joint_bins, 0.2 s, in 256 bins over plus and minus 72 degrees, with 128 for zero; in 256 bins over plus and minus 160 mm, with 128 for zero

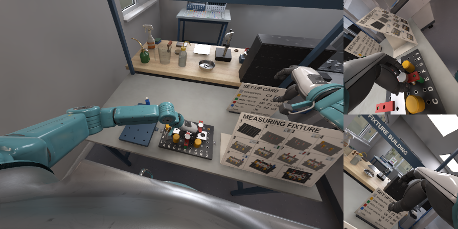R joints 42 63 -39 134 17 -69 62, 502 -269 384, 56 0 -83, 83 0 56, 65, tips 15 6 125, 24 87 125, 7 87 126. L joints 49 28 -78 100 53 -51 -2, 380 6 97, -1 1 -100, -33 94 2, 33, tips 16 -23 125, 24 -71 126, 6 -71 125. Torso joints 472. Base. Head 14 53. Camera 97 18 660, 58 15 -80, 25 -97 0

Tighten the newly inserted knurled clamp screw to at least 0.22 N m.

128 128 128 128 128 128 128 175 128 128 128 128 128 128 128 128 128 114 124 137 138 87 109 177 88 128 128 128 128 128 128 128 128 128 128 128 128 128 128 128
